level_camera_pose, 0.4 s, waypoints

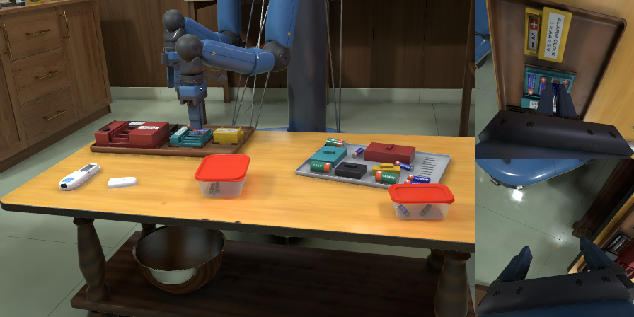R -248 399 1795, -7 99 -9, 36 -6 -93, 94. L -149 441 1453, 0 100 1, -29 1 -96, 13. Base. Camera 505, -2 36 93, 100 6 0
R438600699493599491536494407094 L463610613500600501471501404013 B500500500

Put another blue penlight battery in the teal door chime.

L462615614499600500471500404000
